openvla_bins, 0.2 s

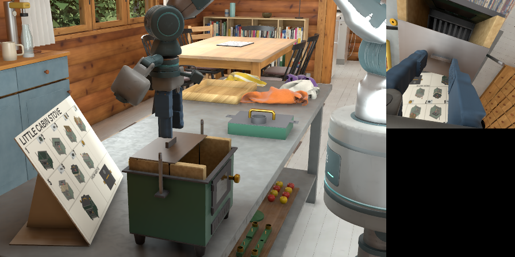R -62 8 1121, 1 96 30, -36 28 -89, 49. Base. Camera 590, 0 -96 -29

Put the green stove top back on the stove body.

139 104 149 128 128 128 84 128 128 128
